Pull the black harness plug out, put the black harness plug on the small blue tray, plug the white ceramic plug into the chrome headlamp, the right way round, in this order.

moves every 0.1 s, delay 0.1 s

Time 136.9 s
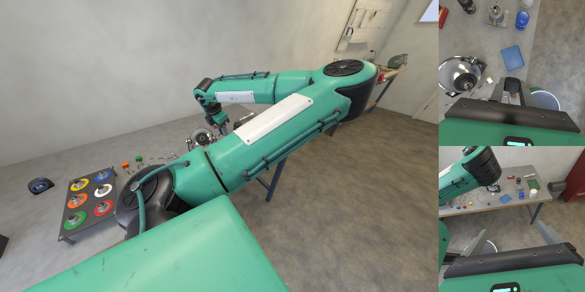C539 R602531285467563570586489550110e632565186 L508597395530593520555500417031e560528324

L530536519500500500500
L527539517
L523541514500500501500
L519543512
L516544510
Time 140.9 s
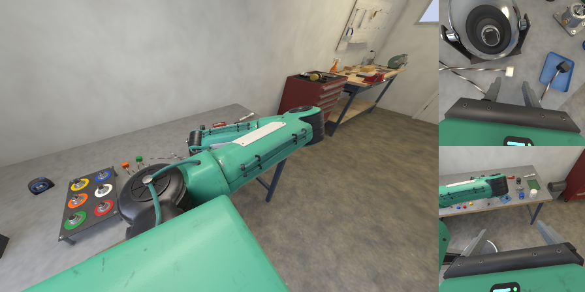C539 R602531285467563570586489550110e632565186 L483636399511584553598500478047e557554341

L500511503
L500505501
L499502500
hold
hold
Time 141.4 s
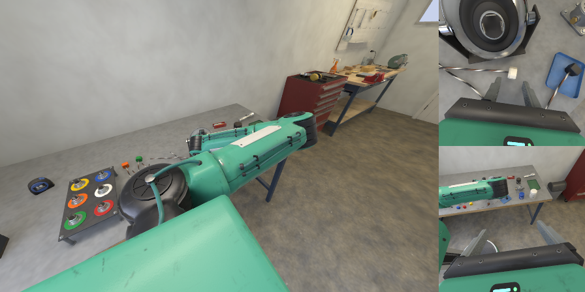C539 R602531285467563570586489550110e632565186 L482642401510584554598501480047e556559342

hold
L501505503
L502511508500500499500
L502515511
L503516511
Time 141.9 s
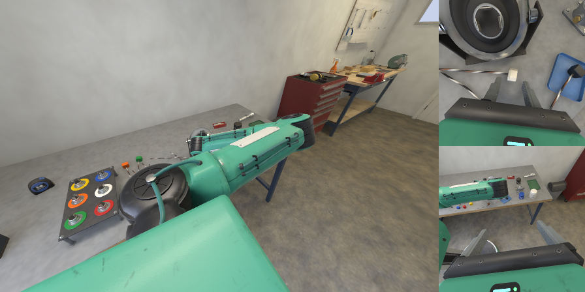C539 R602531285467563570586489550110e632565186 L483646404511584553598500480047e555561344

L502514509
L501509506
L500504502
hold
L500499499500501500500
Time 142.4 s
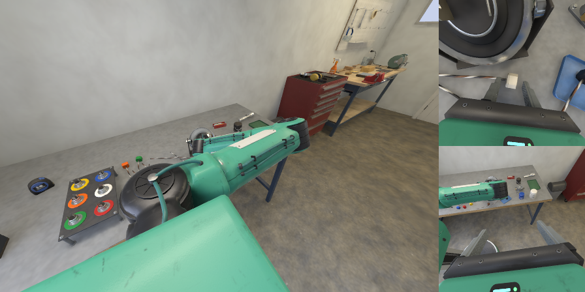C539 R602531285467563570586489550110e632565186 L483651407511584554598500480047e554564345

L500499499500501500460
L500500499500500500460
L500500499500500500467
hold
hold
hold
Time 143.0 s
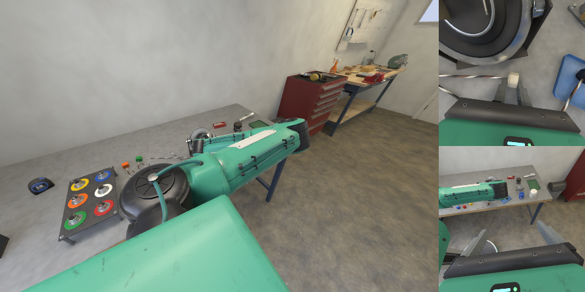C539 R602531285467563570586489550110e632565186 L484651407511584554598500479021e554565345

L500492495500496499500
L501486490500492499500
L502487484500488500500
L503492479500484500500
L503498477500482500500
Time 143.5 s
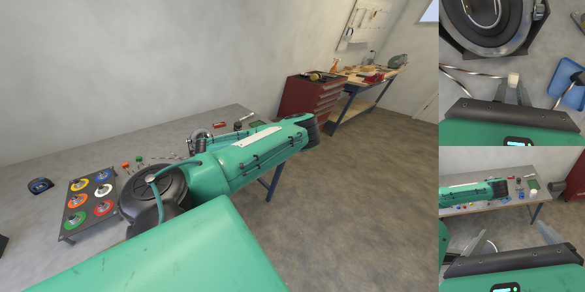C539 R602531285467563570586489550110e632565186 L485647402504584555600500493021e557559341

L503504478499483500500
L501509483499487500500
L501511489500491500500e506506488
L500508494
hold
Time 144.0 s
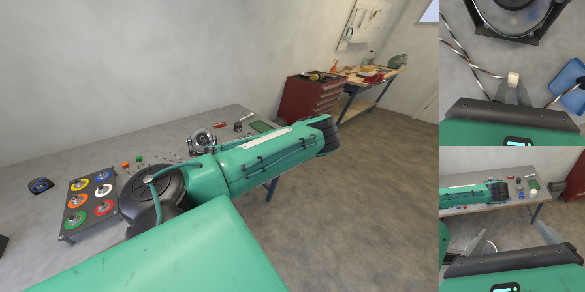C539 R602531285467563570586489550110e632565186 L486651394491584553598500518021e562555331

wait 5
L499499500
hold
hold
hold
L500500499500500500525
hold
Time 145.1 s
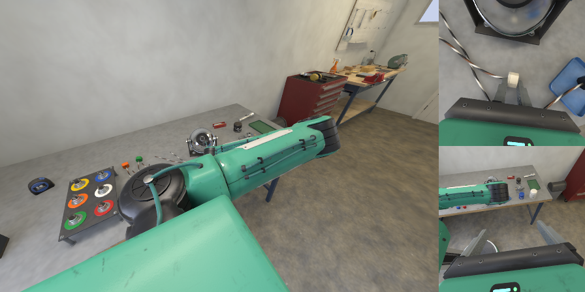C539 R602532285467563570586489550110e632565186 L486651394491584553598500518021e562556331

hold
hold
L499494499
L499485497
L499480496499503500500
